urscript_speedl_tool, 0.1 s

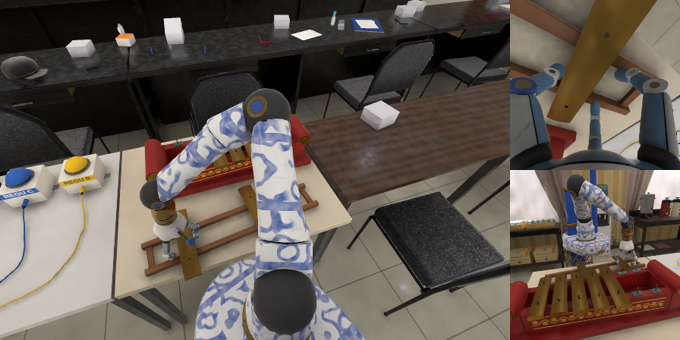R -248 715 326, -4 100 -2, -92 -5 -38, 77, tips 0 -57 147, 36 20 147, -36 21 147. Base. Camera 754, 0 75 66, 100 0 0

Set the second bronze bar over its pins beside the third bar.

speedl(in_tool([0.000, 0.000, 0.000, 0.00, 0.00, 0.00]), a=5)
rq_move(126)
set_thumb([0.000, 0.000, 0.000])
set_index([-0.011, -0.006, 0.000])
set_middle([0.011, -0.011, 0.000])
set_base([0.000, 0.000, 0.00])
